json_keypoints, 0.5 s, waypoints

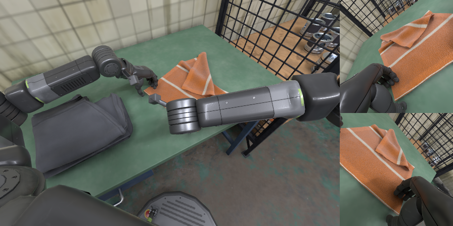R 402 56 837, 2 -1 -100, 96 -27 2, 48, tips 15 15 124, 21 79 125, 4 79 125, -12 78 122, -27 81 109. L 504 286 836, 2 -1 -100, -90 44 -3, 48, tips 15 -15 124, 21 -78 126, 4 -78 125, -13 -79 122, -27 -81 109. Base. Head 20 49. Camera 120 29 1296, 53 22 -82, 34 -94 -4
{"right": {"points": [399.4, 57.2, 956.6, 368.6, 65.6, 836.0, 434.5, 47.0, 837.3], "thumb": [14.7, 15.1, 124.3], "index": [20.7, 78.5, 125.4], "middle": [4.2, 78.6, 125.1], "ring": [-12.3, 78.4, 121.8], "little": [-27.4, 80.6, 109.1]}, "left": {"points": [501.4, 287.3, 956.1, 473.6, 300.7, 835.3, 534.7, 271.0, 837.0], "thumb": [15.1, -15.2, 124.1], "index": [20.7, -78.4, 125.6], "middle": [4.0, -77.9, 124.9], "ring": [-12.6, -78.7, 121.6], "little": [-27.2, -81.1, 109.3]}, "base": [0.0, 0.0, 0.000], "head": [0.350, 0.851]}

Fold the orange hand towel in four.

{"right": {"points": [400.1, 57.2, 954.8, 374.6, 63.9, 834.4, 428.9, 48.5, 835.3], "thumb": [14.7, 22.2, 124.4], "index": [21.1, 71.5, 125.4], "middle": [4.2, 73.3, 124.9], "ring": [-12.3, 71.1, 121.9], "little": [-27.5, 73.1, 109.1]}, "left": {"points": [500.7, 288.1, 953.7, 478.8, 298.6, 832.9, 529.2, 274.0, 834.6], "thumb": [15.2, -21.3, 124.2], "index": [21.1, -70.6, 125.5], "middle": [4.1, -71.4, 125.2], "ring": [-12.6, -71.4, 121.6], "little": [-27.2, -75.3, 109.3]}, "base": [0.0, 0.1, 0.000], "head": [0.347, 0.848]}
